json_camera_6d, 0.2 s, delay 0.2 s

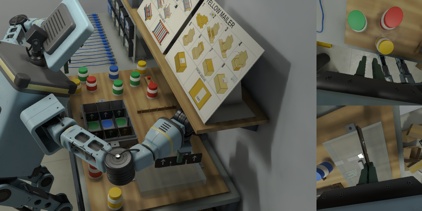R 84 215 1495, -8 78 62, 22 62 -75, 2. L -476 -185 1912, -8 78 62, 29 61 -73, 18. Base. Camera 1208, 8 -78 -62
{"right": {"position": [0.084, 0.215, 1.495], "rotation": [0.973, -0.074, 0.218, 0.216, 0.620, -0.755], "gripper": 0.002}, "left": {"position": [-0.476, -0.185, 1.912], "rotation": [0.953, -0.126, 0.275, 0.292, 0.613, -0.734], "gripper": 0.018}, "base": [0.000, 0.000, 0.000]}

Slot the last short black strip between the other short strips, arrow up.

{"right": {"position": [0.010, 0.167, 1.539], "rotation": [0.968, -0.084, 0.236, 0.236, 0.624, -0.744], "gripper": 0.000}, "left": {"position": [-0.476, -0.185, 1.912], "rotation": [0.953, -0.127, 0.274, 0.292, 0.614, -0.733], "gripper": 0.018}, "base": [0.000, 0.000, 0.000]}
